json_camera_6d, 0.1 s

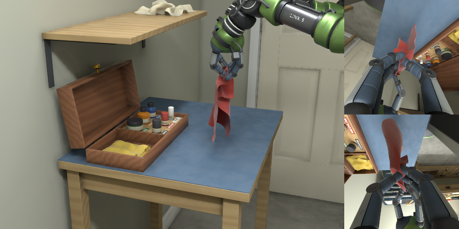R 170 -152 1325, -6 99 -8, 97 4 -22, 0, tips 0 -6 145, 12 5 149, -12 7 147. L 157 -118 1248, 7 71 70, -99 12 -3, 0, tips 0 4 145, 12 -2 146, -12 -5 148. Base. Camera 559, 0 -94 -33
{"right": {"position": [0.170, -0.152, 1.325], "rotation": [0.218, 0.094, 0.971, 0.974, 0.039, -0.222], "gripper": 0.000, "thumb": [0.000, -0.006, 0.145], "index": [0.012, 0.005, 0.149], "middle": [-0.012, 0.007, 0.147]}, "left": {"position": [0.157, -0.118, 1.248], "rotation": [0.108, 0.693, -0.713, -0.992, 0.122, -0.031], "gripper": 0.000, "thumb": [0.000, 0.004, 0.145], "index": [0.012, -0.002, 0.146], "middle": [-0.012, -0.005, 0.148]}, "base": [0.000, 0.000, 0.000]}

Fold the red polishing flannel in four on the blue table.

{"right": {"position": [0.173, -0.152, 1.331], "rotation": [0.282, 0.148, 0.948, 0.956, 0.040, -0.291], "gripper": 0.000, "thumb": [0.000, 0.007, 0.139], "index": [0.012, -0.010, 0.142], "middle": [-0.012, -0.006, 0.142]}, "left": {"position": [0.158, -0.133, 1.244], "rotation": [0.080, 0.637, -0.767, -0.994, 0.104, -0.018], "gripper": 0.000, "thumb": [0.000, -0.022, 0.127], "index": [0.012, 0.019, 0.133], "middle": [-0.012, 0.021, 0.133]}, "base": [0.000, 0.000, 0.000]}
